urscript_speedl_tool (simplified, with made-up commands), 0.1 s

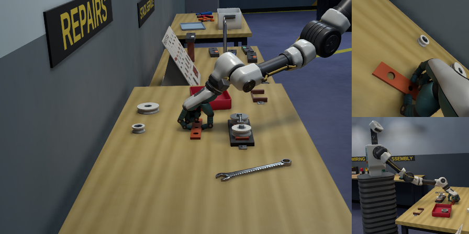R 40 537 1390, 0 100 0, -100 0 9, 15, tips 17 25 107, 18 66 108, 6 44 66, -10 40 59, -21 40 53. Base. Camera 534, -1 33 94, 100 4 0

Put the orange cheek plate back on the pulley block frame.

speedl(in_tool([-0.001, -0.003, -0.013, 0.00, 0.00, 0.00]), a=5)
rq_move(254)
set_thumb([0.000, 0.000, 0.000])
set_index([0.000, 0.000, 0.000])
set_middle([0.000, 0.000, -0.014])
set_ring([0.000, 0.000, 0.000])
set_little([-0.001, 0.002, -0.011])
set_base([0.000, 0.000, 0.00])
